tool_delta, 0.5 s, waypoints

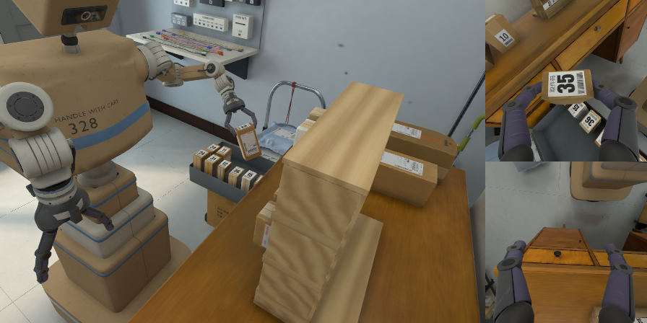R -291 509 372, 0 100 0, 50 0 87, 126, tips 0 -74 146, 0 74 147. L 56 567 1023, 44 50 -75, -90 31 -32, 67, tips 0 44 146, 0 -40 146. Base. Camera 915, 5 58 81, 100 -8 0

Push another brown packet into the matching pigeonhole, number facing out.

R500500500500500500500t500500500i500500500 L620588573484543553486t500466492i500549481 B500500500
